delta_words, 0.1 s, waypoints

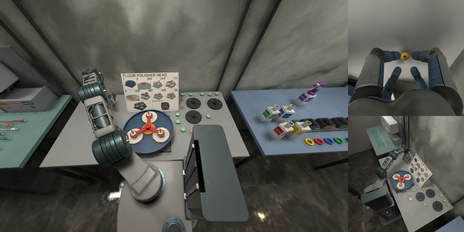R -510 680 655, 0 100 0, 46 0 89, 43, tips 0 -31 157, 31 0 157, 0 31 158, -32 0 157. Base. Head -90 52. Camera 741, 0 79 62, 100 0 0

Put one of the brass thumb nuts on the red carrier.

R right 2 down 27 near 3 cw 1 open 1t500500500i500500500m500500500r500500500 B500500500 E501500
